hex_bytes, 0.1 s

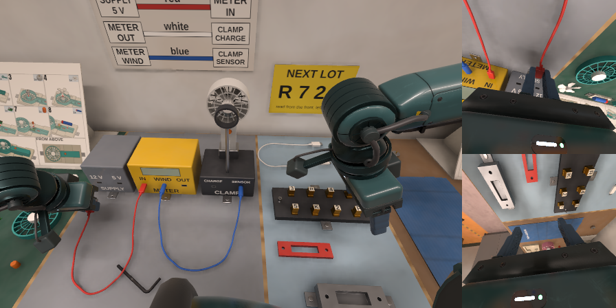R 228 325 226, 42 91 3, -9 0 100, 73. L -328 440 305, -3 90 43, -100 0 -7, 16. Base. Camera 494, 0 67 74, 100 0 0

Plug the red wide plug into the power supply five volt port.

8008008008008008005637A778783B8287FD861FF9800800800
